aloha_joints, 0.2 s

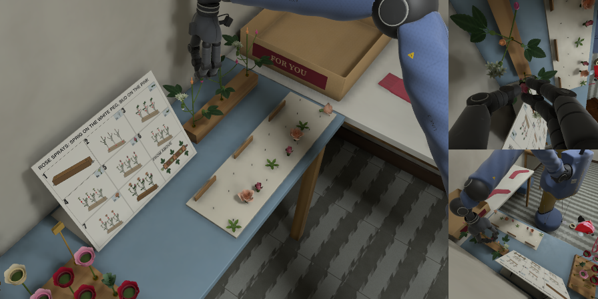R joints -7 134 -52 67 -21 71 -3, 429 -1061 233, 19 15 -97, -19 97 11, 3, tips 0 -15 176, 15 14 179, -15 6 177. Torso joints 473. Base. Camera 730 -60 1183, -22 -58 -78, -94 35 0
[-0.121, 2.335, -0.908, 1.171, -0.360, 1.242, -0.046, 0.02, 0.000, -0.015, 0.176, 0.015, 0.014, 0.179, -0.015, 0.006, 0.177, 0.473, 0.000, 0.000, 0.000]

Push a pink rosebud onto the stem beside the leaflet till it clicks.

[-0.120, 2.335, -0.908, 1.173, -0.361, 1.239, -0.046, 0.06, 0.000, -0.019, 0.176, 0.015, 0.017, 0.179, -0.015, 0.010, 0.177, 0.473, 0.000, 0.000, 0.000]
